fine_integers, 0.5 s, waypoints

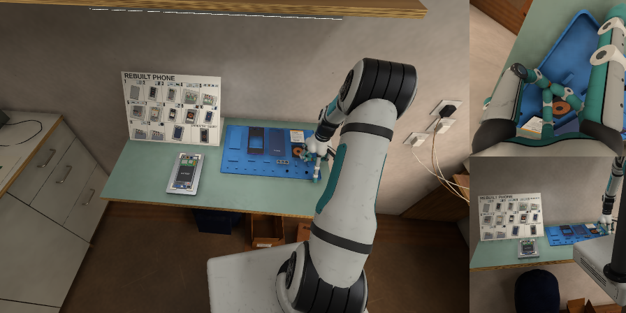R 551 -261 5, 1 2 -100, 55 83 2, 7, tips 0 -11 132, 108 -35 134, 7 9 133, -7 10 133, -109 -35 133. Base. Camera 16 172 817, 60 -10 -80, -17 -99 0
55139,-26055,519,9064,30066,266,719,0,-1069,13230,10801,-3471,13372,716,945,13290,-739,977,13265,-10917,-3519,13268,0,0,0

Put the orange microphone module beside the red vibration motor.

55167,-26080,2199,9063,30063,267,409,0,-977,13167,10949,-3550,13232,609,846,13202,-615,855,13125,-10928,-3544,13255,19,1,-3
